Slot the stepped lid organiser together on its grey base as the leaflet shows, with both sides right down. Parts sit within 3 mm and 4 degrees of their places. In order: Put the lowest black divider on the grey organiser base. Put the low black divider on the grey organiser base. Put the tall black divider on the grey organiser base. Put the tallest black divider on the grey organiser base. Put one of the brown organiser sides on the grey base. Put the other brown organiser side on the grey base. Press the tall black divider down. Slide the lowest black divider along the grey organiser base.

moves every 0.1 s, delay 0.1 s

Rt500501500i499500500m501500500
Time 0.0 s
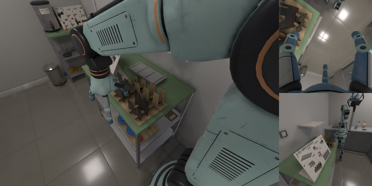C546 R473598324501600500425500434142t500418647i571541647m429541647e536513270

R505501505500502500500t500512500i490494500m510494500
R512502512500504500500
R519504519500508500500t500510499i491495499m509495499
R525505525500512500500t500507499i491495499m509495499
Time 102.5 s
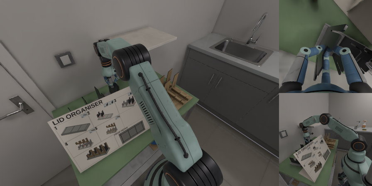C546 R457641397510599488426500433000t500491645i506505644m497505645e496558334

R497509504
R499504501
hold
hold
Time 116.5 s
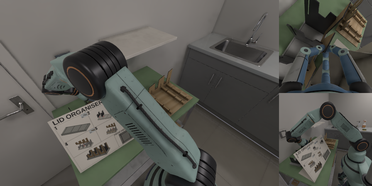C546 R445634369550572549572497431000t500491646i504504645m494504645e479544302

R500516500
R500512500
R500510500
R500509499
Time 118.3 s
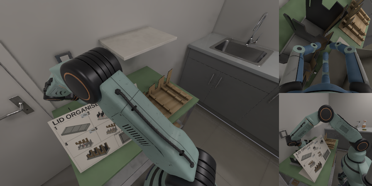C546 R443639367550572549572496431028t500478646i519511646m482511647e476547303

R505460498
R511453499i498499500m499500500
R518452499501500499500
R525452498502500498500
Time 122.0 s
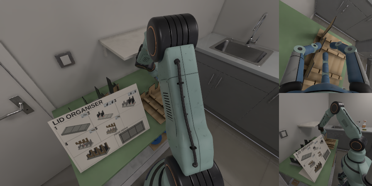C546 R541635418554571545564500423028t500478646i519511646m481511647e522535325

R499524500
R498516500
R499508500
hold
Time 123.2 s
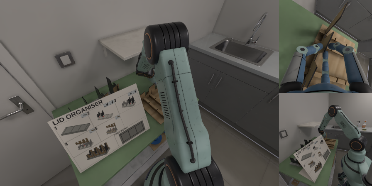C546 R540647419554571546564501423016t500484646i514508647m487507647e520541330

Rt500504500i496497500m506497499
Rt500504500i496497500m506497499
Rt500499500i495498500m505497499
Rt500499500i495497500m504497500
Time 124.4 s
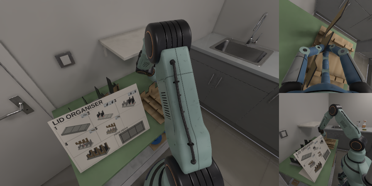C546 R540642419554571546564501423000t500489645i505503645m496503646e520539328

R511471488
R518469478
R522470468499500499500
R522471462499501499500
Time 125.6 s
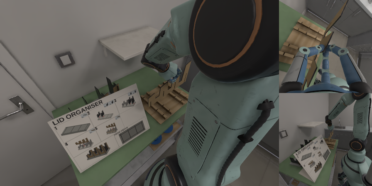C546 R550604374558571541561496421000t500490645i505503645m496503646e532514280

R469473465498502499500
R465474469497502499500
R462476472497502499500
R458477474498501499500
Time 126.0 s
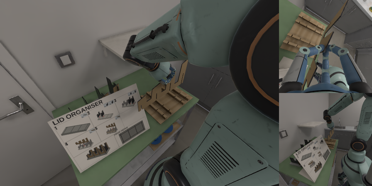C546 R536592359560570538559493420000t500490645i505503645m496503646e537512266

R454478478
R451479481
R450481485498500500500
R448483488
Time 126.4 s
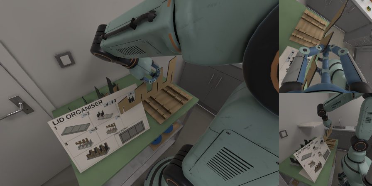C546 R517583349561570537559492420000t500490645i505503645m496503646e538512267

R447485491
R446487494500499500500
R445489497501498500500
R445491500501498501500
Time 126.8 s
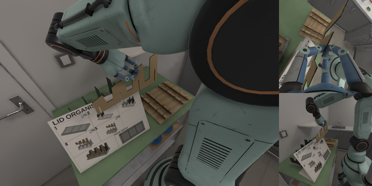C546 R494576346560570538560491420000t500490645i505503645m496503646e529513275

R446494504500498501500
R445497508501498501500
R446500511502497501500
R446502514502497502500
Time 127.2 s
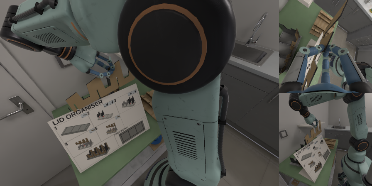C546 R471574348559570540562493422000t500490645i505503645m496503646e513518283

R447505518501497502500
R451508521501496501500
R454513525502496501500
R456517529503497502500
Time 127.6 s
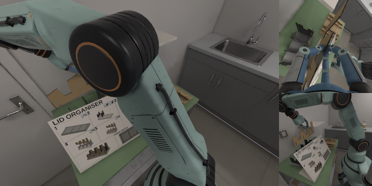C546 R449576356555571544566495425000t500490645i505503645m496503646e495527290

R461520533502497502500
R465524535502497501500
R472529537502497501500
R478532538
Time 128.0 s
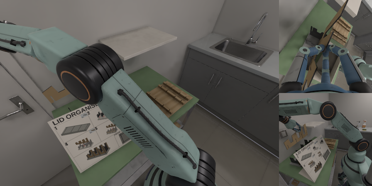C546 R432585370553571547568498427000t500490645i505503645m496503646e478543299

R484533535501498501500
R490532530
R495526521
R499519512501499501500
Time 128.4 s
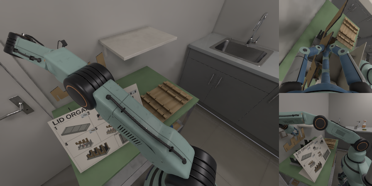C546 R427599384551571548570499428000t500490645i505503645m496503646e469560309

R500510505
hold
hold
R499500500
hold
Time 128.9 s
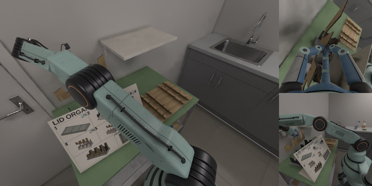C546 R426603386550571549570500429000t500490645i505503645m496503646e469562310

hold
hold
R500502501499501500500
R501504503498502501500
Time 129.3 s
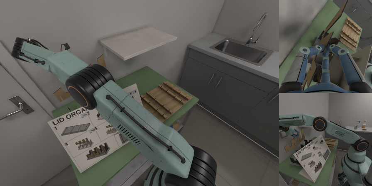C546 R426603386550571549570500429000t500490645i505503645m496503646e469563310

R501505504498502501500
R501505503498502500500
R500507501
R500508501
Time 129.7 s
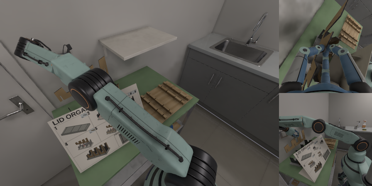C546 R427605388551573545568498427000t500490645i505503645m496503646e468567312

R500511500
R500515500
R500519499
R500520500500500501500
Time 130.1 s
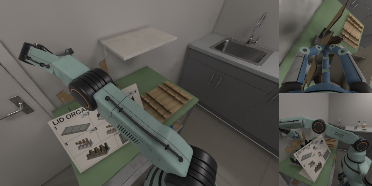C546 R427611388551573545568498427000t500490645i505503645m496503646e468567313

R500521500
R500521500
R499521500
R500521500
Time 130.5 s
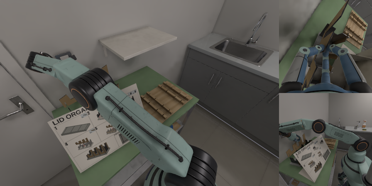C546 R427621388551573545568498426000t500490645i505503645m496503646e468567313

R500521500
R500520500
R500521500
R500521500
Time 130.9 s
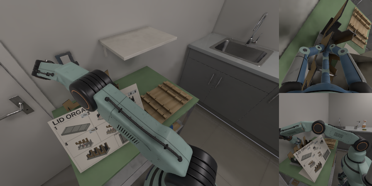C546 R427630388551573545568498427000t500490645i505503645m496503646e467569313

R500520500
R499519500
R499516501
R500513501
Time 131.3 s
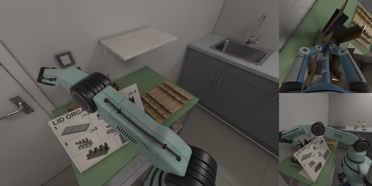C546 R427639388551573545568498427000t500490645i505503645m496503646e466572314

R500511500
R500510500
hold
R500503501
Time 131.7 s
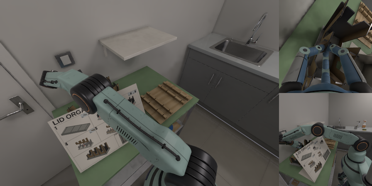C546 R427643388551573546568499427000t500490645i505503645m496503646e465574315

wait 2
R500502502t500516491i479488484m521487483
R500501502t500501500i499500500m501500500
R500500501t500498500i502501500m498501500
Rt500496500i503501500m497501500
Rt500489500i510504499m488505499
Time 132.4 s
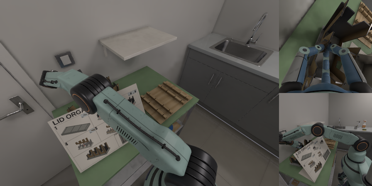C546 R426643388551573546568499427004t500488646i508506646m494506647e466574314

R500499500t500487501i511505500m486506500
R496494497t500493501i513506501m485506500
R492487493500501500500t500499501i513505502m494503500
R492482490499503501500i510504501m499500500
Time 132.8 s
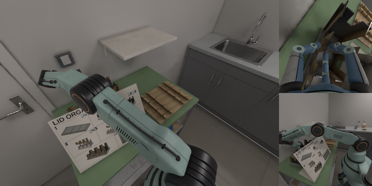C546 R425641387551573545568498427029t500477646i517510646m480511646e465574314

R494479488498506503500t500501500i501501500
R495478485498511506500i497499500
R494479482498514508500
R493482481498515509500
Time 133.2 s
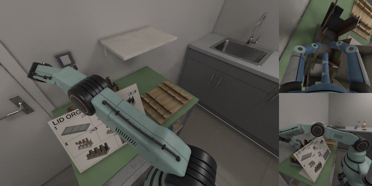C546 R422632380551578538558501419030t500478647i521512646m481511646e465573313

R493485481498516510500
R493489481499516510500
R493490482500516509500
R493492483501516509500
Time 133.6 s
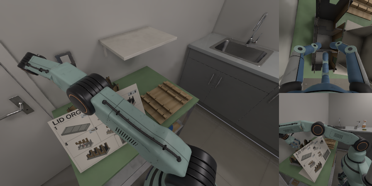C546 R419626372546585525537507407028t500478647i520511646m481511646e465572312

R492495483501517509500
R492497484502516509500
R491498485503516509500
R491499484503516509500
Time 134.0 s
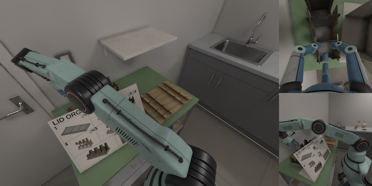C546 R415624364539590517512514402028t500478647i520511646m481511646e466568310

R490502484504516509500
R490503485505516508500
R490504486505516507500
R490507486505516507500
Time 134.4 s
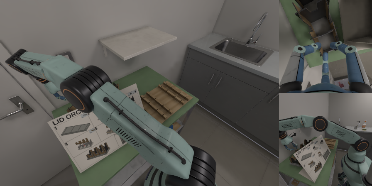C546 R411625357531594515486521403028t500478647i520511646m481511646e467562307

R490508486506516507500
R491510487506516507500
R491513487507516506500
R491515488507516505500
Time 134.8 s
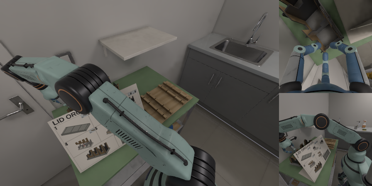C546 R406629351526595517460527412028t500478647i520511646m481511646e468558304

R491518489507516505500
R494522491507515504500
R496523493506513503500
R497520496505510502500
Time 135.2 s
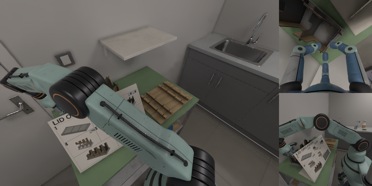C546 R403638347524594522439532427028t500478647i520511646m481511646e466558300

R499515498503506501500
R500508499502503501500
hold
hold
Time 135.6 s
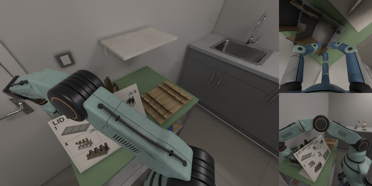C546 R403643346524594524433534434028t500478647i520511646m481511646e465560300

hold
hold
R500510501t500496500i503502500m497502500
R500521502500500499500
R500527502
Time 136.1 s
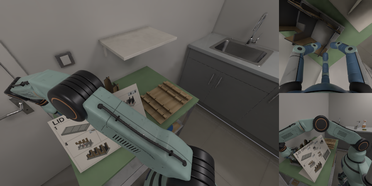C546 R403646346524594524433535434032t500476647i521512646m480512646e464560300

R500527501
R501524500
R501520501
R504512504
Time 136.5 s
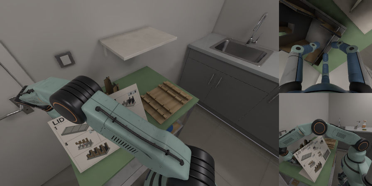C546 R403657347525594524433535434036t500474647i522513646m478513646e462566301

R507506506
R510501508
R513500511
R519501518
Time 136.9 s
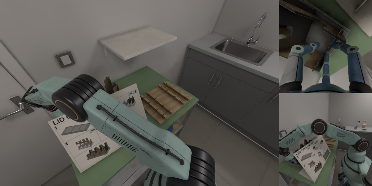C546 R406659349524594524433534434040t500474647i522518646m477518647e463565303

R526502524i501492500m502494500
R531503528i501485500m502487499
R530502528i500484500m502486499
R528502526i499484499m502486499
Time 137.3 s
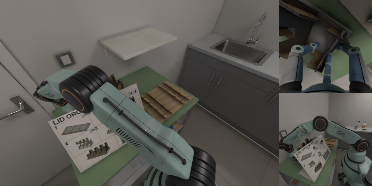C546 R415659357524594524433534434043t500474647i523522647m478522647e467561306

R527501525i499484498m502486498
R528501525i498487498m502486498
R528500525i498486498m501486498
R528500526i498486498m501486498
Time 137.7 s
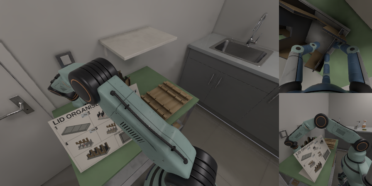C546 R425660367524594524433534434038t500474647i523516647m478517647e473558311

R527499526i498487497m500485497
R527499525i498488497
R527499524
R528499525501500499500
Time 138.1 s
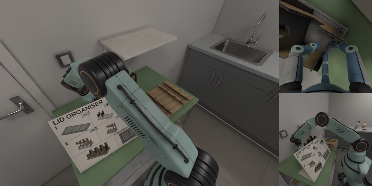C546 R435660377524594524433534434035t500474647i522511647m478512647e478556316

R527499525i499492498
R524499522i499493498
R521500518501500499500m500491498
R516500514i499495498
